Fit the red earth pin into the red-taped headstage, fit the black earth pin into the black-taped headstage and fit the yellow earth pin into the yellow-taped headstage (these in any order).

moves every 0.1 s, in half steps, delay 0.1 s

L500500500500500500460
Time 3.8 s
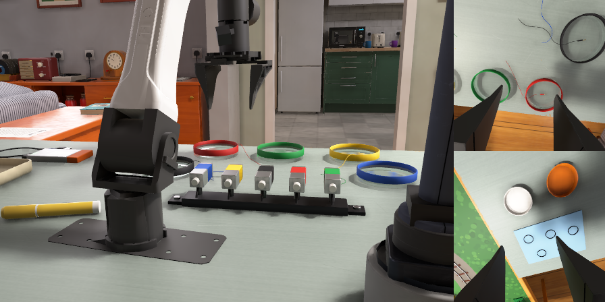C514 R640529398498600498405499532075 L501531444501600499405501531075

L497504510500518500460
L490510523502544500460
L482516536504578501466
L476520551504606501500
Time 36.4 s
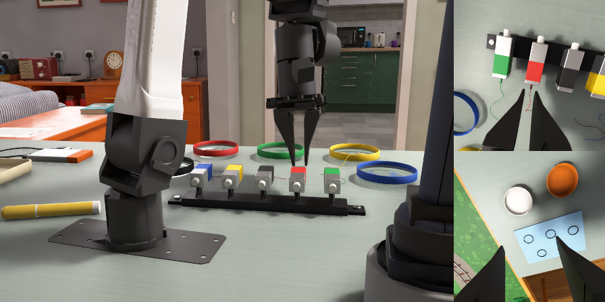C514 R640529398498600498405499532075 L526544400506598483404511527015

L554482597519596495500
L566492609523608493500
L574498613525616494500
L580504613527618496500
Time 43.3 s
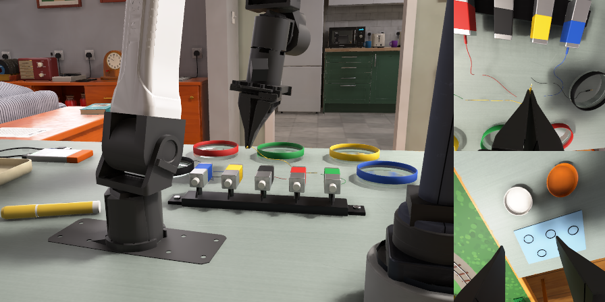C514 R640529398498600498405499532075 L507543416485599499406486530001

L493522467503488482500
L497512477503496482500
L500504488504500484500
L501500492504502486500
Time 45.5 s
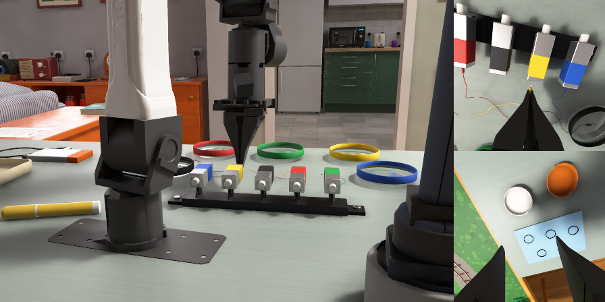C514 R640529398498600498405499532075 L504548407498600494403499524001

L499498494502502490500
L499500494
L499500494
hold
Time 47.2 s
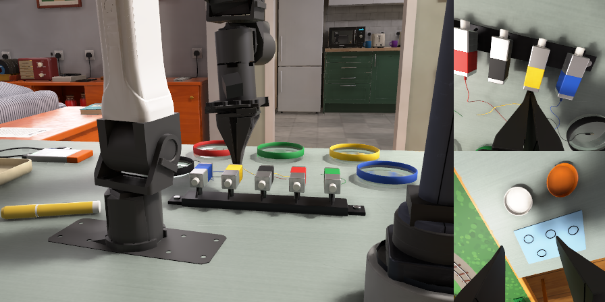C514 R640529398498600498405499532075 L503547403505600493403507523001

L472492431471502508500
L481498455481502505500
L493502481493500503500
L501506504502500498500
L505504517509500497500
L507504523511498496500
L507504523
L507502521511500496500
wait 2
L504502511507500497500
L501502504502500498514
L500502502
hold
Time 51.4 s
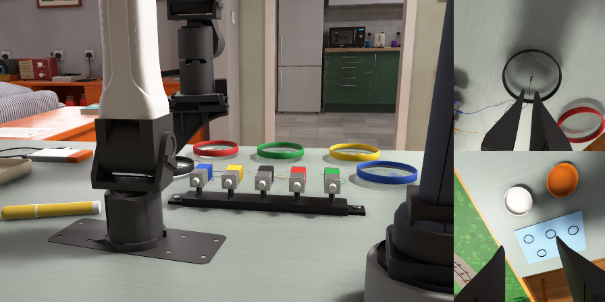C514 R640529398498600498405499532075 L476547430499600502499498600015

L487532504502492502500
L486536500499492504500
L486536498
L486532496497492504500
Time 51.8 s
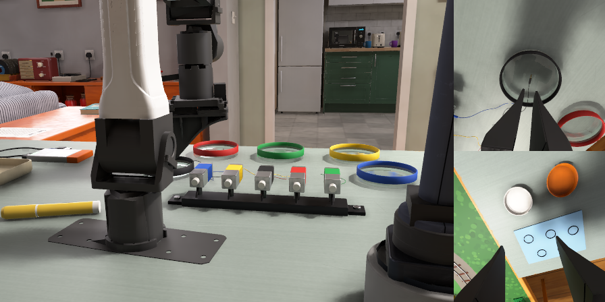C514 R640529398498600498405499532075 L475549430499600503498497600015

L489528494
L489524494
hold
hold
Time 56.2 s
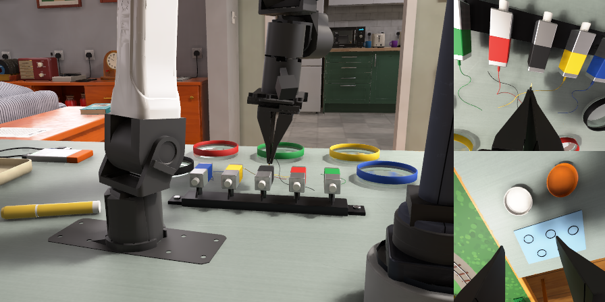C514 R640529398498600498405499532075 L516546407492600505403491523001

hold
hold
L499510496493502495500
L498518490489502492500
L498514488489502490500
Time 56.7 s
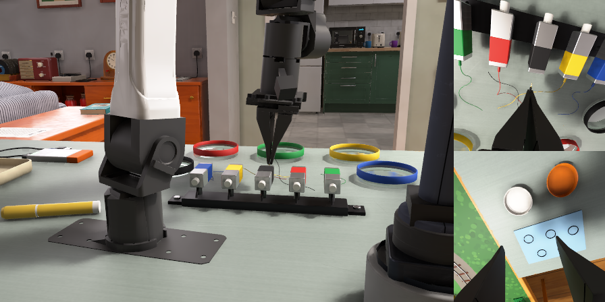C514 R640529398498600498405499532075 L516546407493600504403493523001

L498506486494502489500
L500500488496502487500
L502496490
L501492494
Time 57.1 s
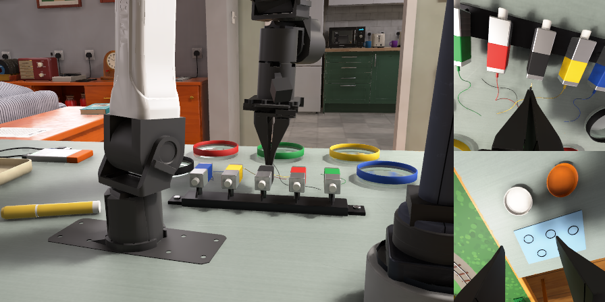C514 R640529398498600498405499532075 L515548405496600500403496524001

hold
L500498498501502494500
hold
hold
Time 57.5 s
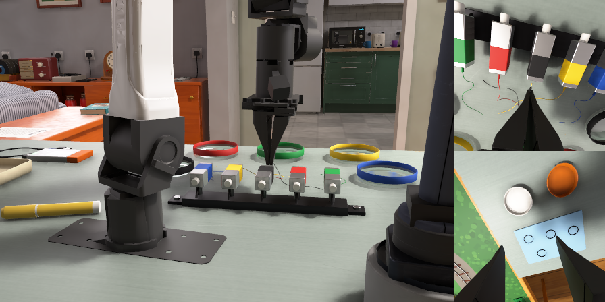C514 R640529398498600498405499532075 L515547405499600500403499523001

L498498498499502492500
L499498496500502490500
L499498494500502490500
L499498494500502490500
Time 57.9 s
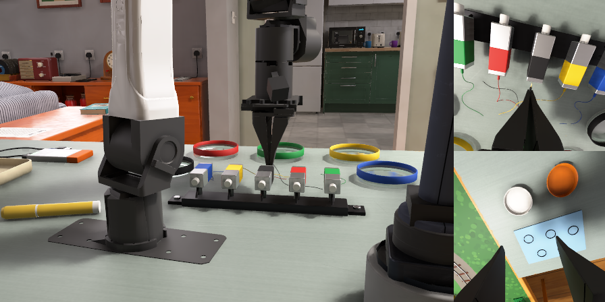C514 R640529398498600498405499532075 L515547404500600500403500524001

L501498494
L499498496499502492500
L499498496
L499498496
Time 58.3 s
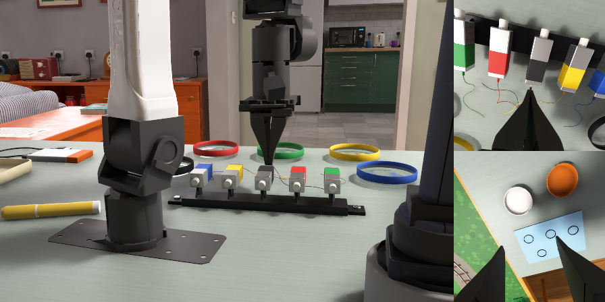C514 R640529398498600498405499532075 L515547403502600499403503524001

hold
L498498498501500494500
hold
hold
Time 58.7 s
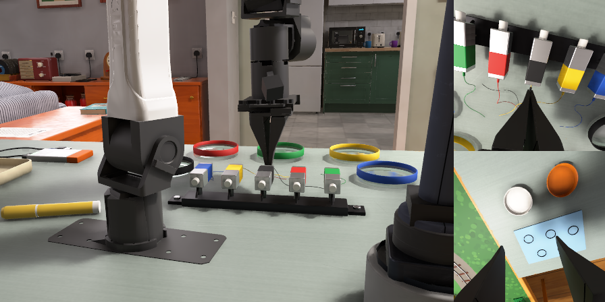C514 R640529398498600498405499532075 L515547403503600499403504524001

L495500483493502495500
L489498468486502496500
L480496448478502499500
L474494435472502500500
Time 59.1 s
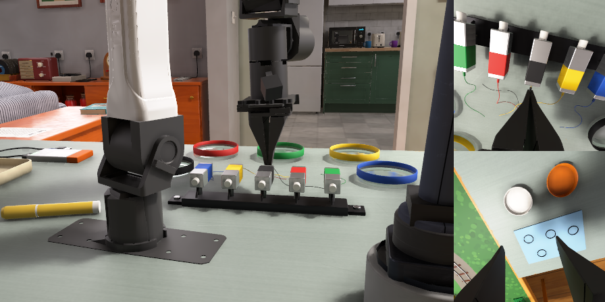C514 R640529398498600498405499532075 L515547403505600498403505524001

L467492422467502503500
L461490413463502506500
L458490415462502508500
hold
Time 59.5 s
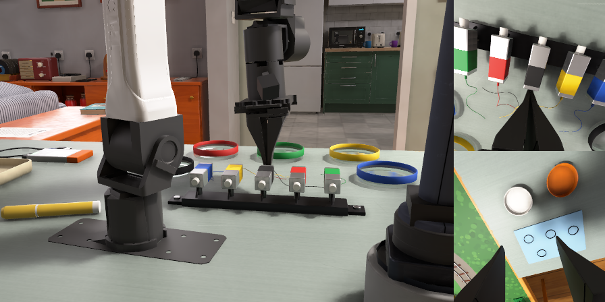C514 R640529398498600498405499532075 L514547401507600496403508524001

hold
L467494440474504510500
L476500460483502507500
L487502482493502505500
L498504500502500500500
L502504510506500499500
L507504517510500498500
L507504517
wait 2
L503504505504500499500
L498504498502500500514
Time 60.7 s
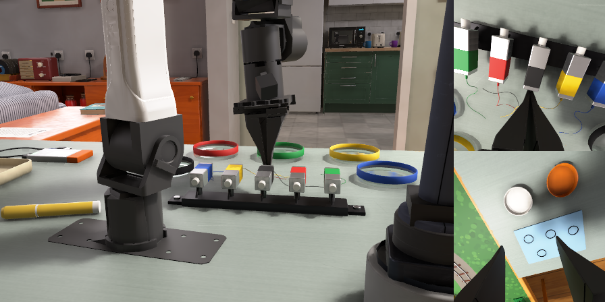C514 R640529398498600498405499532075 L515547401508600496403509523001

L499504496500500500500
hold
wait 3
L488488496495502505500
L482472499491504509500
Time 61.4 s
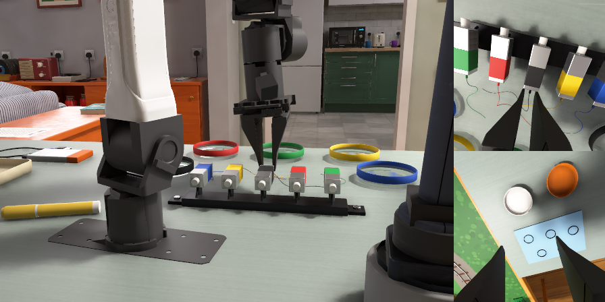C514 R640529398498600498405499532075 L515547401509600496403509523015

L482450513488504510500
L493430533491504507530
L504422555495502503500
L510422564498502502500
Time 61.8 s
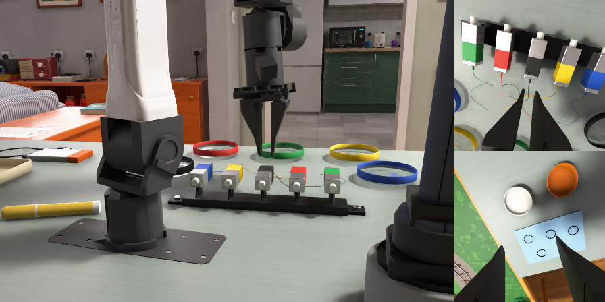C514 R640529398498600498405499532075 L515539406507600494403508523037

L509432560498502502500
L505446549498502502500
L496466528
hold
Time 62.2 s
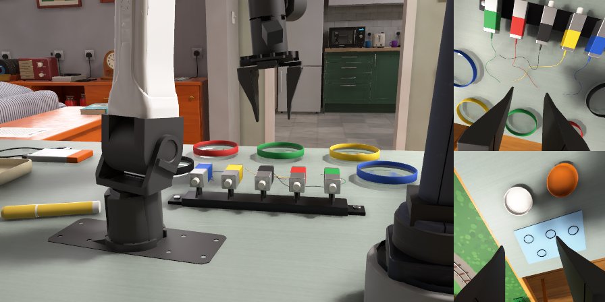C514 R640529398498600498405499532075 L517530416509600497403509523045

hold
hold
hold
hold
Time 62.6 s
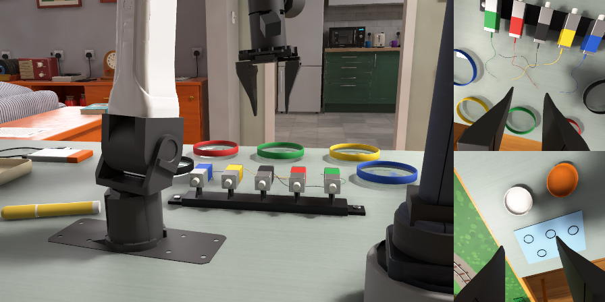C514 R640529398498600498405499532075 L517529415508600495403508523045

hold
hold
hold
hold
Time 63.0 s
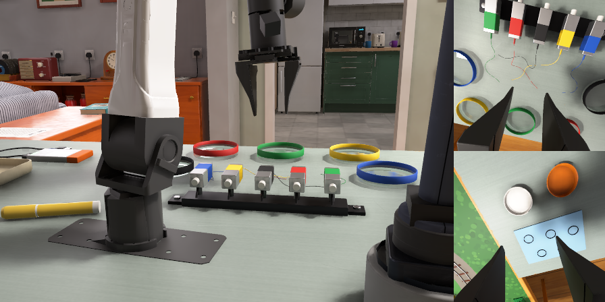C514 R640529398498600498405499532075 L516529415507600495403508523045

hold
hold
hold
hold
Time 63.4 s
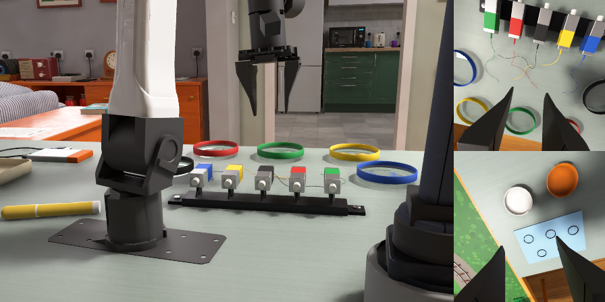C514 R640529398498600498405499532075 L516529415507600495403508523045

done
